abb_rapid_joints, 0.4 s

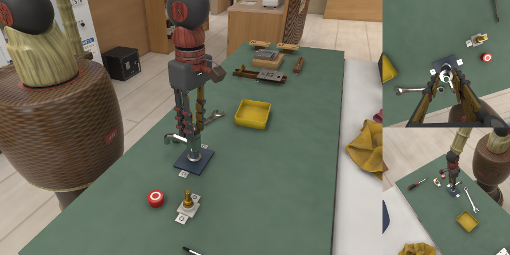R joints 4 9 34 105 0 31 -159, 502 -33 933, 0 0 -100, -42 -91 0, 35. Torso joints 256. Camera 695 -522 1302, -31 76 -58, 94 35 -4
MoveAbsJ [3.9,8.7,34.4,105.4,-0.3,31.1,-159.0], vmax, fine, tool0;
g_MoveTo 34.7;
Set_torso [255.9];

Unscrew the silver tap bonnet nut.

MoveAbsJ [3.9,8.8,34.4,105.3,-0.3,31.1,-166.5], vmax, fine, tool0;
g_MoveTo 45.8;
